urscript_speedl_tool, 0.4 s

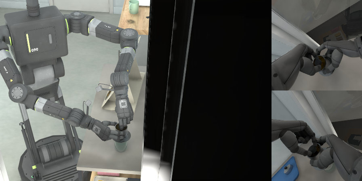R -40 1180 1274, 86 34 38, 40 0 -92, 52, tips 15 13 124, 24 80 126, 7 81 125, -10 43 56, -22 42 51. L -41 1153 1273, 0 100 2, -24 -2 97, 10, tips 12 -29 124, 17 -63 125, 7 -45 70, -10 -42 62, -22 -40 56. Base. Camera 1311, 2 60 80, 100 -3 0

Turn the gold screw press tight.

speedl(in_tool([0.000, 0.000, 0.000, 0.00, 0.00, 0.00]), a=5) # right
rq_move(155) # right
set_thumb([0.000, 0.000, 0.000]) # right
set_index([0.000, 0.000, 0.000]) # right
set_middle([0.000, 0.000, 0.000]) # right
set_ring([0.000, 0.000, 0.000]) # right
set_little([0.000, 0.000, 0.000]) # right
speedl(in_tool([0.000, 0.000, 0.000, 0.00, 0.00, 0.00]), a=5) # left
rq_move(255) # left
set_thumb([-0.005, -0.011, 0.002]) # left
set_index([0.007, 0.007, 0.001]) # left
set_middle([0.000, 0.000, 0.000]) # left
set_ring([0.000, 0.000, 0.000]) # left
set_little([0.000, 0.000, 0.000]) # left
set_base([0.000, 0.000, 0.000])
